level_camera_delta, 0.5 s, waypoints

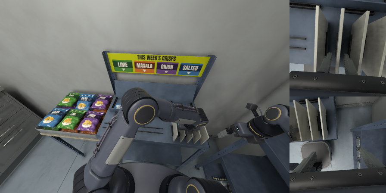R 428 466 196, 2 99 17, 99 0 -10, 110. L 247 598 296, 2 98 21, 99 1 -10, 30. Base. Camera 1542, 0 70 71, 100 0 0

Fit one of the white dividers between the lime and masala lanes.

R500500500 L500501500500500500470
